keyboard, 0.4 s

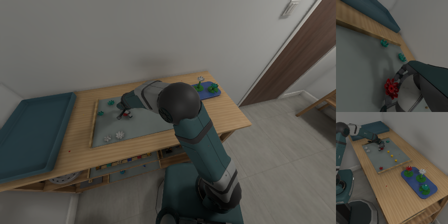R -280 608 444, 3 100 4, -77 0 63, 29, tips 16 17 107, 16 77 108, 6 44 74. Camera 615, 0 80 61, 100 0 0

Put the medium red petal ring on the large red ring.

> x10 thumb 1 6 -1 index 1 -8 0
